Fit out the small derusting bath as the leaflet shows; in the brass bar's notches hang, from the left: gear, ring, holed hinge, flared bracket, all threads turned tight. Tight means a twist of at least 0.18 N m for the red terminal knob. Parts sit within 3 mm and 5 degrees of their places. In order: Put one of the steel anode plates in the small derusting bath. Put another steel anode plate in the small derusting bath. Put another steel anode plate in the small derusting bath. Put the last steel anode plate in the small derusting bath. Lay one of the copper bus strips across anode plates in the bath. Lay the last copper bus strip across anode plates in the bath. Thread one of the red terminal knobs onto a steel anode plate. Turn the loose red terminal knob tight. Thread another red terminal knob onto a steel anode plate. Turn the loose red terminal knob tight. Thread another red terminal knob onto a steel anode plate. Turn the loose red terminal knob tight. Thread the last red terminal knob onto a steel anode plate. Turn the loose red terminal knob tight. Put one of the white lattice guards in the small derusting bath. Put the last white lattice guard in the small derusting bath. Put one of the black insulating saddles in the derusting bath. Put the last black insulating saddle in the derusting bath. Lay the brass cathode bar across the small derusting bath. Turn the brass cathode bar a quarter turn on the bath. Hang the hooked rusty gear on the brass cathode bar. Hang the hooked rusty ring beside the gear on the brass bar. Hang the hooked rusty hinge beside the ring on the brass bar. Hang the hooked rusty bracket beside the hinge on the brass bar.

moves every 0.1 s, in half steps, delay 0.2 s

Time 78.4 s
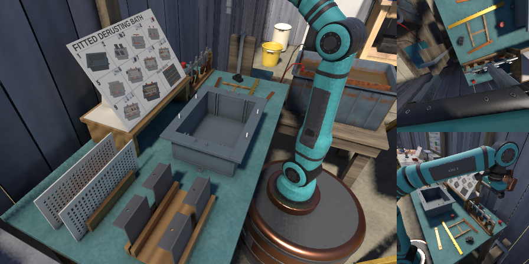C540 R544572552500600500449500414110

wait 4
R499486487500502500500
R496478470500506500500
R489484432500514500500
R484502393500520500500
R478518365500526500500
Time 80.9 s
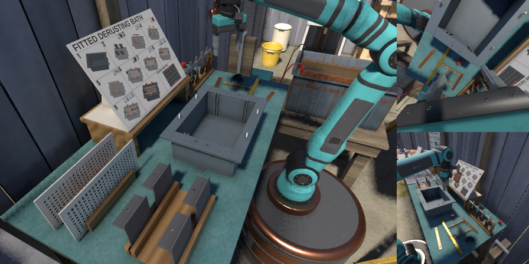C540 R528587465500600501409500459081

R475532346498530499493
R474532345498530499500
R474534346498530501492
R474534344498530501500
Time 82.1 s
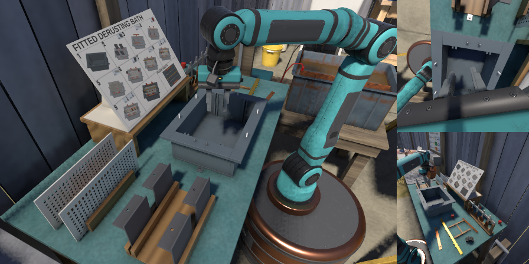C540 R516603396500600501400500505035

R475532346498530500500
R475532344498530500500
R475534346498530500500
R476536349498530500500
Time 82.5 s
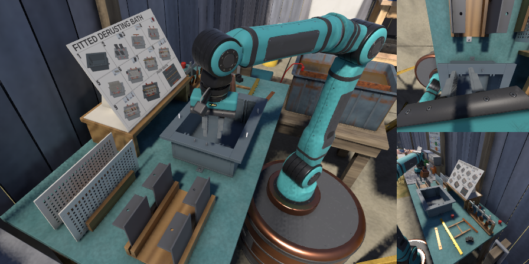C540 R512608373500600501402500521027

R477540361498528501500
R483548396498522501500
R489550433
R496540469
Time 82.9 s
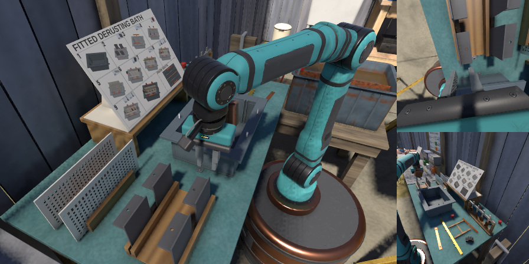C540 R508613350500600501407500536027

hold
hold
hold
hold
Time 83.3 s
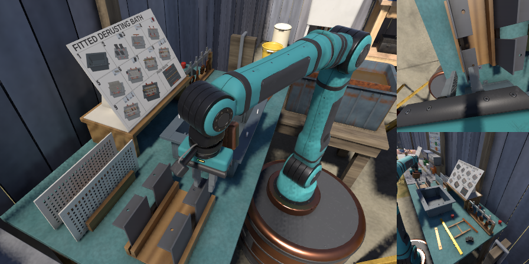C540 R507620342500600501409500541027

hold
hold
R503498501
R503498503
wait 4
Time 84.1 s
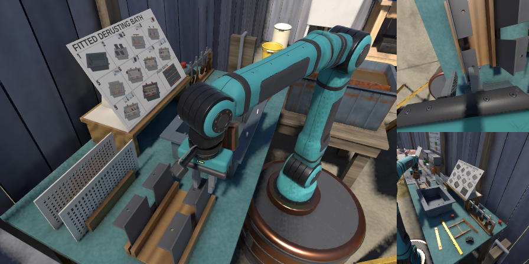C540 R507621342500600500409500541027

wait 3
R502510505
R503524507
R503532507
R504532505
R503522503
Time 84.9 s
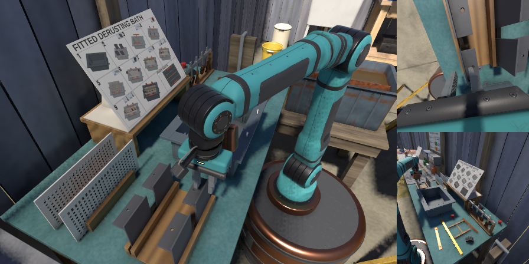C540 R507623343500600500409500541027

hold
hold
hold
R502496499500500500473
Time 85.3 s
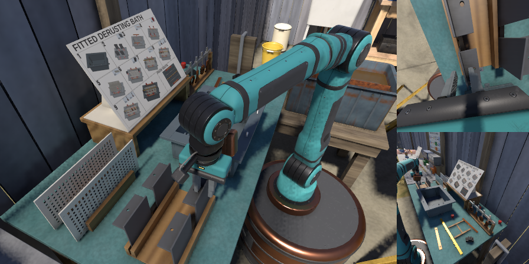C540 R507627343500600500409500541027

hold
hold
hold
hold
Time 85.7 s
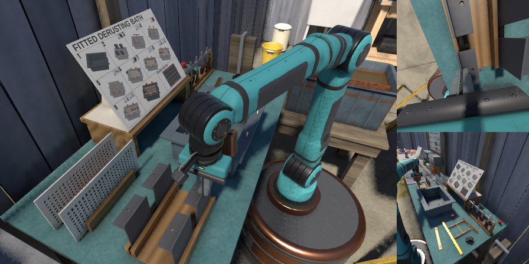C540 R507627343500600500409500541004

hold
R503478501
R503456501
R503418501
R503386503
R500360511
R499354522
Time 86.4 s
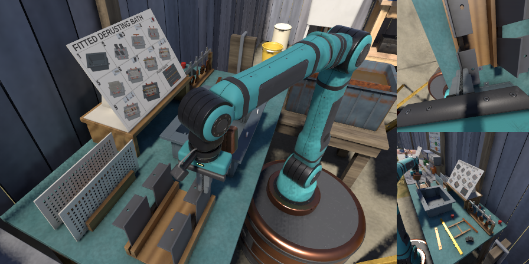C540 R507622343501600500409500541004

R494366551
R490386579
R484418610
R482446631
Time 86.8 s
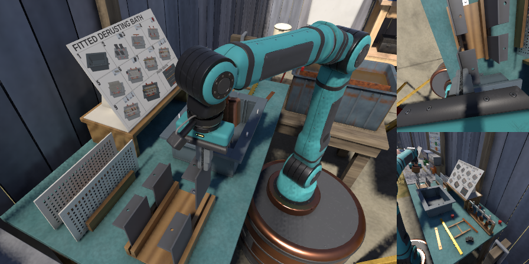C540 R506602346501600500409500541004

R481470642
R480484645
R479490648
R480492650
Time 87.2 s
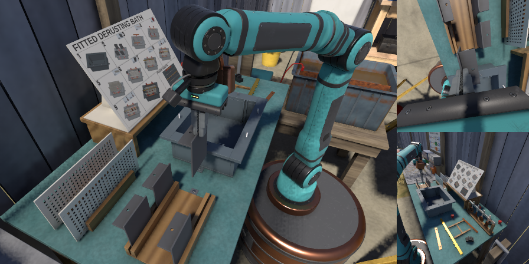C540 R503592363501600500409501541004

R478494650
R480494651
R478494650
R481498647
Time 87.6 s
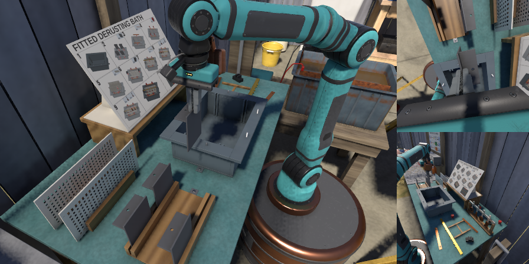C540 R500591385501600500409501541004

R483514633
R487540611
R490578575
R491608544
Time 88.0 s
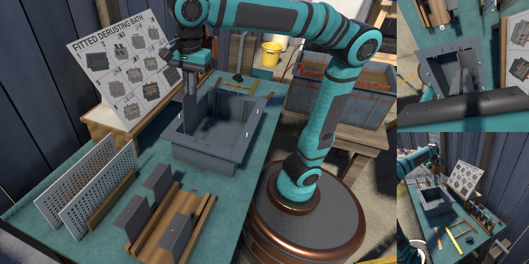C540 R496591407500600500409501541004

R494616520
R494608511
R491586509
R489564509
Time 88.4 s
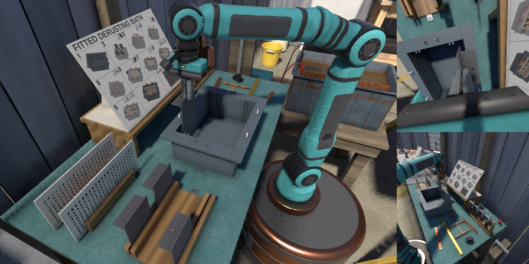C540 R494605416500600500409500541004

R492538506
hold
hold
hold
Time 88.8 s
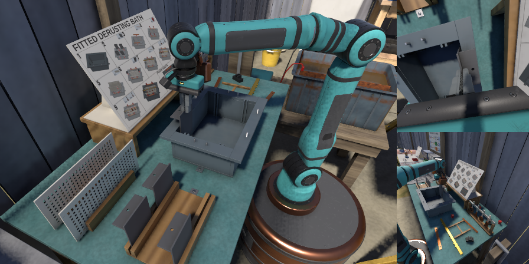C540 R492617418500600500409500541004

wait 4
R502500504
R501504508
R501508508
R502508505
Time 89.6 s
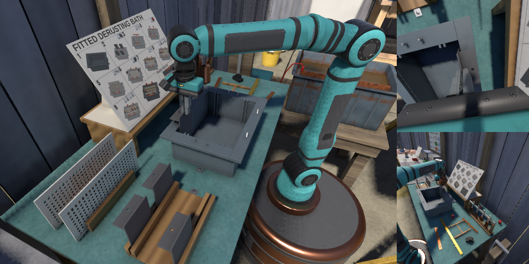C540 R492618418500600500409500541004

hold
hold
hold
hold
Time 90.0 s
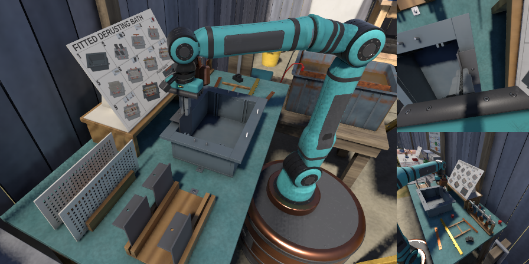C540 R492620419500600500409500541004

R503502501
R503510501
R503518501
R503520501
hold
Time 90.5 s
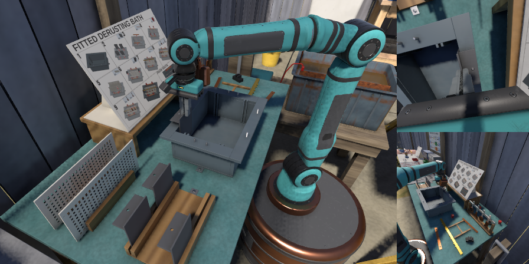C540 R492621419500600500409500541004

hold
hold
hold
R504500500500500500512
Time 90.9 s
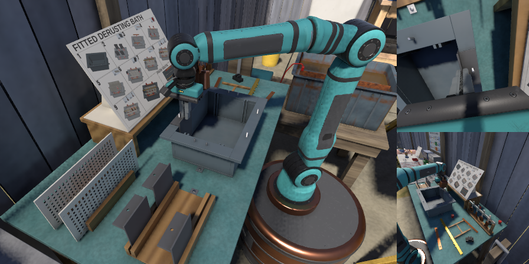C540 R492624419500600500409500541004

hold
hold
R503498501
hold
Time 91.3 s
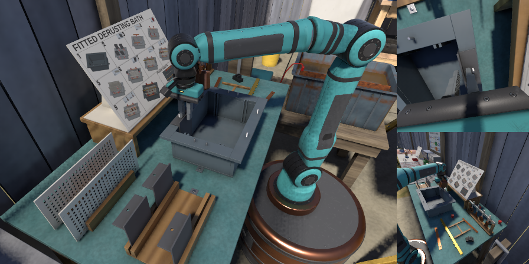C540 R492624419500600500409500541016

hold
R503478501
R502460495
R497444469
R489442437
R481454401
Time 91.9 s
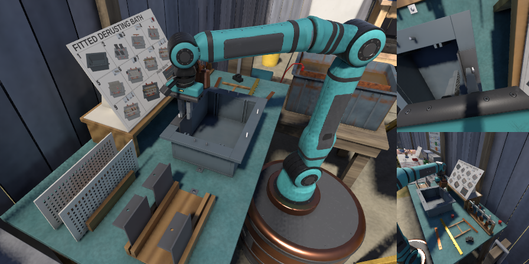C540 R492623419500600500409500541016

R475472377500500500503
R474486360
R473492354500500500503
R472494352
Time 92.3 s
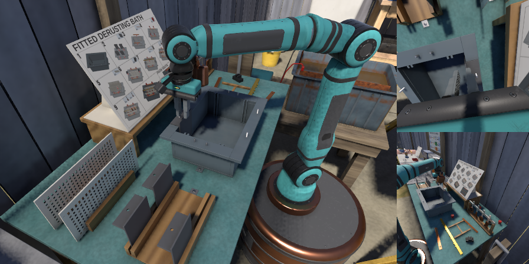C540 R490615407500600501409500541019

R472494352498500501503
R472496352
R474496351
R474500356
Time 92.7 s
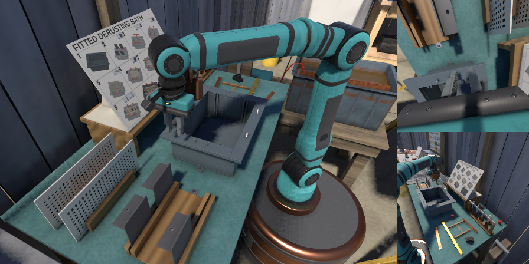C540 R485614385500600501409500541025

R476508366
R483522400
R491534438
R498530472
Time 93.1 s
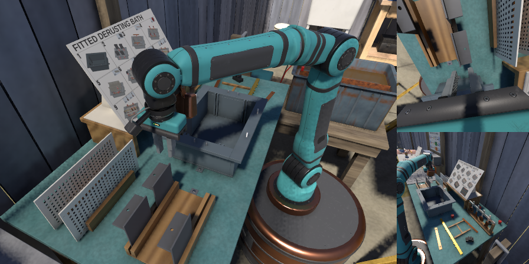C540 R481615363500600501409500541025

hold
R501508497
hold
hold
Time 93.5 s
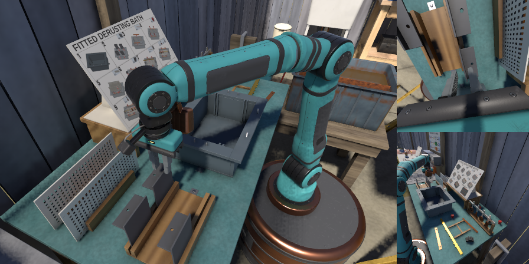C540 R479619355500600501409500541025

hold
hold
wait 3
R504512500
R504528500
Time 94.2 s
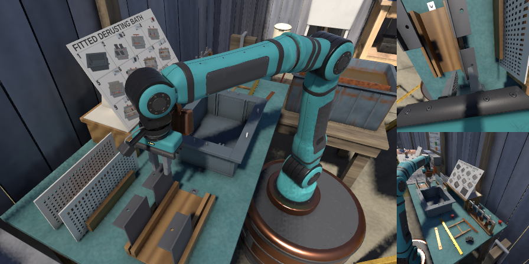C540 R479620355500600500409500541025

R504538500
R503538501
R503526501
hold
